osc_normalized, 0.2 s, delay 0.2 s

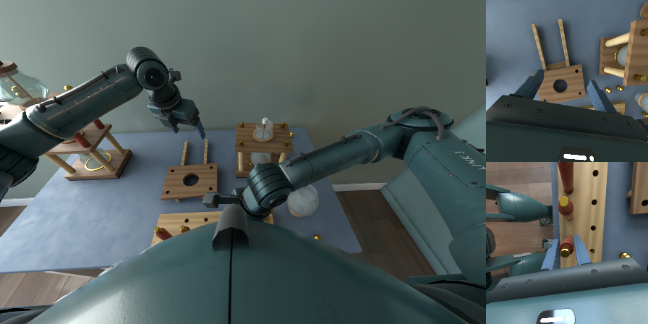R 240 15 97, -7 34 -94, 98 20 0, 26. L 515 148 203, 24 -9 -97, -34 -94 0, 84. Base. Head -3 50. Camera 106 -4 532, 64 -3 -77, -5 -100 0

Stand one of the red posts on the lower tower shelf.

[0.000, 0.000, 0.016, 0.000, 0.000, 0.000, 0.69, 0.000, 0.000, 0.000, 0.000, 0.000, 0.000, -0.54, 0.000, 0.000, 0.000, 0.000, 0.000]
